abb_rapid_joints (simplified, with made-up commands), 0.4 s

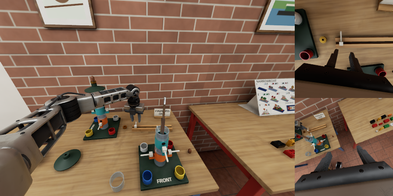R joints 143 74 -88 120 -66 97 33, 341 -267 437, 54 20 -82, 35 -94 0, 79. L joints 82 44 -85 70 -99 83 38, 565 306 101, 10 1 -99, 19 -98 1, 35. Torso joints 315. Base. Camera 124 36 500, 83 36 -43, 40 -92 0
T_ROB_R: MoveAbsJ [143.4,73.8,-87.9,120.0,-66.3,96.9,33.1], v10, fine, tool0;
T_ROB_R: g_MoveTo 78.6;
T_ROB_L: MoveAbsJ [82.2,43.7,-84.5,70.1,-98.6,83.2,37.5], v10, fine, tool0;
T_ROB_L: g_MoveTo 35.3;
Set_torso [315.0];
Set_base [0.0,0.0,0.0];

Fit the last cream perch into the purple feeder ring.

T_ROB_L: MoveAbsJ [81.3,36.7,-84.3,53.2,-95.9,86.2,41.0], v200, fine, tool0;
Set_base [-0.1,0.0,0.0];
